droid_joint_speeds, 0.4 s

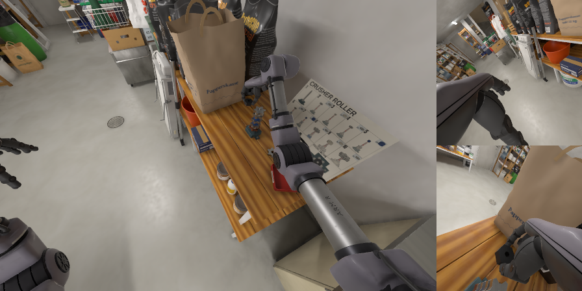R joints 63 16 60 28 -92 -27, 708 -372 215, -1 0 -100, 91 41 0, 17, tips 14 24 124, 22 68 125, 5 45 63, -12 43 55, -28 40 51. L joints 54 27 96 28 -113 3, 592 425 310, 0 0 -100, -100 0 0, 96, tips 15 12 123, 26 -105 124, 5 -106 125, -16 -106 122, -40 -102 103. Torso joints 801. Base. Camera 226 -25 682, 52 -20 -83, -36 -93 0

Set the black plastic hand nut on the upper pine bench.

[-0.28, -0.21, 0.18, -0.58, 0.29, 0.68, 0.97, 0.000, 0.000, 0.000, 0.000, 0.000, 0.000, 0.000, 0.000, 0.000, 0.000, 0.000, 0.000, 0.000, 0.000, 0.000, 0.00, 0.00, 0.00, 0.00, 0.00, 0.00, 0.00, 0.000, 0.000, 0.000, 0.000, 0.000, 0.000, 0.000, 0.000, 0.000, 0.000, 0.000, 0.000, 0.000, 0.000, 0.000, 0.000, 0.000, 0.000, 0.000]
